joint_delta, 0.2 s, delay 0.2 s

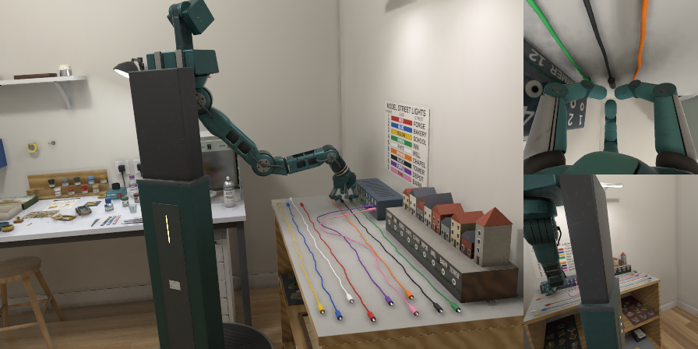R joints 60 35 66 8 -65 -133, 450 -436 28, 54 23 -81, 3 96 29, 14, tips 0 -15 137, 13 8 136, -14 8 137. Torso joints 666. Base. Camera -1257 -939 572, 86 45 -24, 45 -89 -7

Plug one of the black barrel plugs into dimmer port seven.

R498501445501555495501t500499500i500500500m500500500 B500500500
